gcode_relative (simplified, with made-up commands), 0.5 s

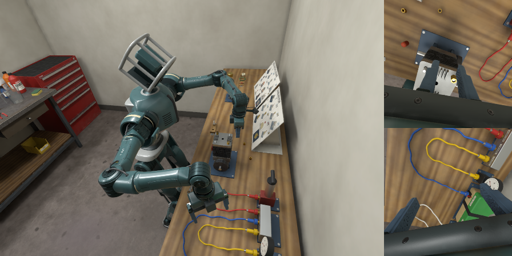R 452 -484 308, 12 -1 -99, 82 57 9, 110. L 495 8 267, 0 0 -100, 15 -99 0, 32. Base. Camera 548 -825 992, -27 73 -63, 96 28 -9

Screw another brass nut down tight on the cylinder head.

T2 G91 G1 X38.6 Y28.2 Z-39.7 A-0.1 B0.2 C48.9 S32.0
